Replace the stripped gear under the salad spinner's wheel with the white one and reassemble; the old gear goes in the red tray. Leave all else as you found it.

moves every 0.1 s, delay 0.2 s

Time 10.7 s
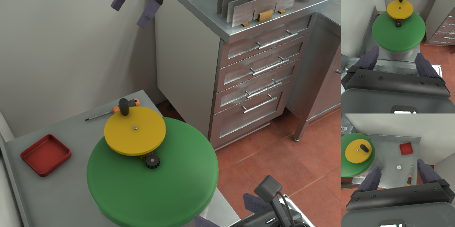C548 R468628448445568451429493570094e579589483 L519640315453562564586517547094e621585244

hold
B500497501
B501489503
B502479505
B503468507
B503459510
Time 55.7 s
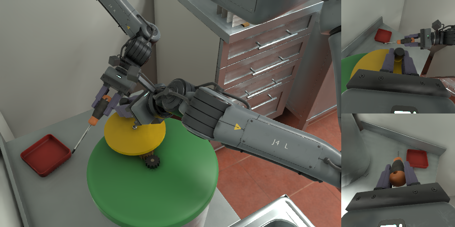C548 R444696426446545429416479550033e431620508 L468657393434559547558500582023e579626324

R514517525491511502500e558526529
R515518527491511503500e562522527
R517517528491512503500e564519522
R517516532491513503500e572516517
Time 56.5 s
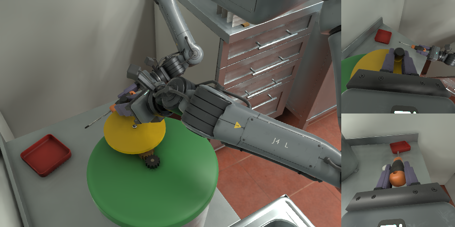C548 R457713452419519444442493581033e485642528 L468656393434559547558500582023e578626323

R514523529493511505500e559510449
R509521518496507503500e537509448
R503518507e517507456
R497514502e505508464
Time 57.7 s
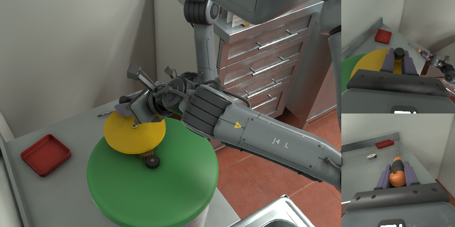C548 R466730467409506460460500591033e522649494 L468656393434559547558500582023e578626323

R499499499
R499499499
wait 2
R500499500500500500510
hold
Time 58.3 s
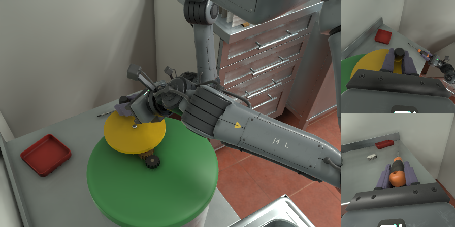C548 R466730467409506460460500591033e522649494 L468656393434559547558500582023e578626323

hold
hold
hold
hold
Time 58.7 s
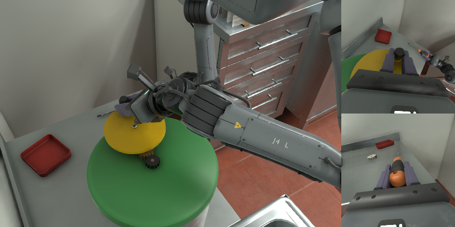C548 R466729467409506460460500591034e522649495 L468656393434559547558500582023e578626323

R500500500500500500513
R500495500 L500496500
R500488500e505493530 L500492500
R502480502e509486545 L500488500
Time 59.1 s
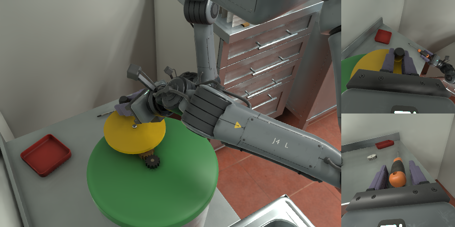C548 R465729467409506460460500592056e522649495 L468656393434559547558500582023e578626323

R504474502500500500484e509481549 L500483500
R501472497501498500500e505480547 L500482500
R495472488501494500500e495482544 L500485499
R488473478502489499500e477485543 L501486496
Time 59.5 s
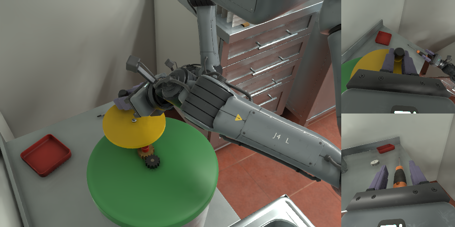C548 R467720467409506460460500591056e525644512 L468650393434559547558500582023e577624322

R483474469504485499500 L503488491
R481474464505483499500 L509491475
R482476462505482498500e445490530 L516496458
R485477462505482498500 L521501450
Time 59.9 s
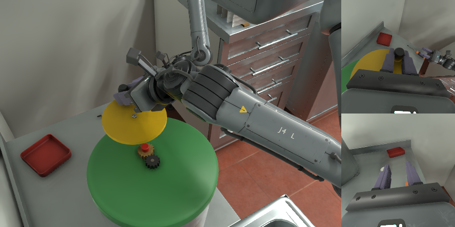C548 R461708457417510445444496583040e516637531 L469644390434559547558500582023e576620319

R486476463505482499500 L520504449
R488475464505482499500 L519507451
R490474463505483499500 L518509454
R494472462505483499500 L516512461
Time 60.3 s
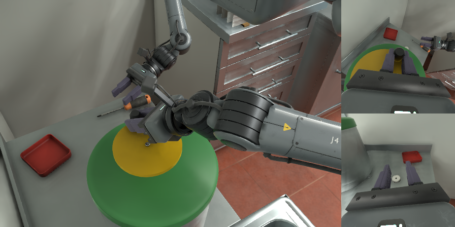C548 R455697440436518426424491564040e492631542 L478645368434559547558500582023e593608314

R497470462505482498500 L512516468
R499468463505482498500 L507516480
R501467462505483499500 L503516492
R505466462505483499500 L501514498
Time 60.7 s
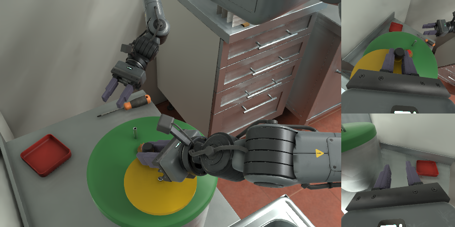C548 R453684423458526413409489541040e473625545 L484651352434559547558500582023e604599314

R507465462505483499500 L500513500
R509466462505483499500 L500509500
R512467461506483498500
R515469461506483498500
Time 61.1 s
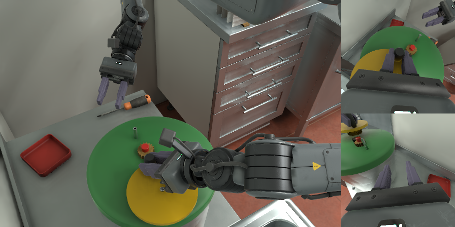C548 R455669406482534408402488515040e458620541 L485657351434559547558500582023e604600315

R517472461506483499500
R521477461507483498500
R525483461509484498500
R529490462509485498500
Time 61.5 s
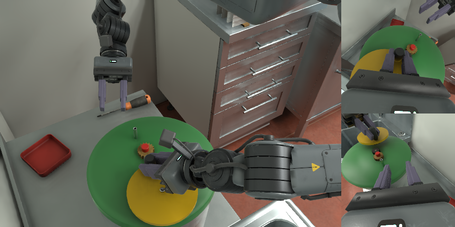C548 R463656389506543410401489488040e446622530 L485658351434559547558500582023e604601315

R532497465509486497500
R531502471508488497500
R528505475507490498500
R519507483505493498500
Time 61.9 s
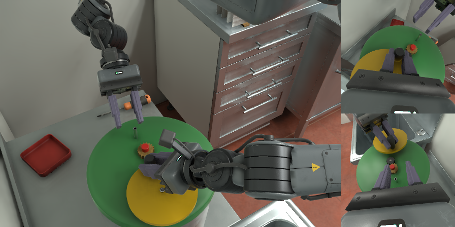C548 R476653373527554420406496466040e437629504 L485658351434559547558500582023e604601315

R510507491503496499500
R504509498
R501509500
R500506500
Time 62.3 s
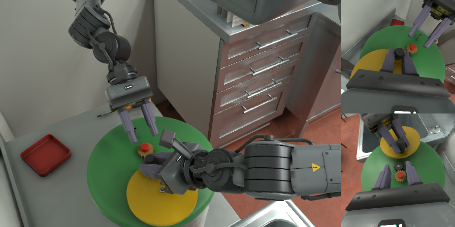C548 R483656366535558426410500457040e436631488 L485658351434559547558500582023e604601315

hold
hold
R500500500
hold
hold
